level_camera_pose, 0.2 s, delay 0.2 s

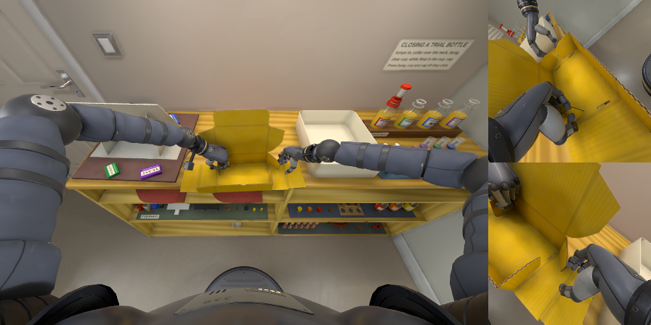R 170 575 435, -22 97 -7, -36 -1 93, 36, tips 15 20 124, 21 70 125, 4 73 125, -13 74 122, -28 76 109. L -103 590 436, -2 99 10, -100 -2 -7, 0, tips 19 -33 108, 20 -47 106, 7 -46 61, -10 -43 56, -22 -41 50. Base. Head 0 52. Camera 1461, 0 78 62, 100 0 0
R543644359478597493464499593036t500500500i500500500m500500500r500500500l500500500 L474648359498599510400498493000t500500500i500500500m500500500r500500500l500500500 B500500500 E500500

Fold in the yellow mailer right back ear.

R535647355486599496473500596038i500504500r500499500 L474652358498600506400498493000t501483488i504517486m500501502l500500501
